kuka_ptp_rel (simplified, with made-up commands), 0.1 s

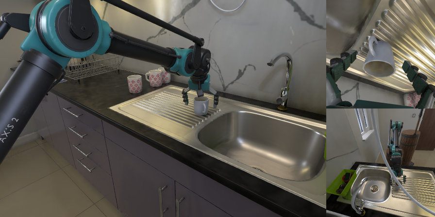R joints -47 46 110 9 69 -25, 782 631 49, 13 36 -92, -94 34 0, 116. Camera 614 -264 441, 0 91 -41, 100 -2 -5

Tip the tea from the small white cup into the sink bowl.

PTP_REL {A1 -0.03, A2 0.20, A3 0.08, A4 -0.01, A5 -0.01, A6 0.03}
